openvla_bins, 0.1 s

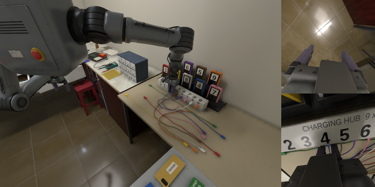R 240 -17 1013, 5 79 62, 62 46 -64, 22. L -630 -34 1044, 5 78 62, 98 7 -18, 94. Base. Camera 672, -5 -78 -62

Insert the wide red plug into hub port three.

125 123 123 128 125 126 59 128 128 128 128 128 128 255 128 128 128
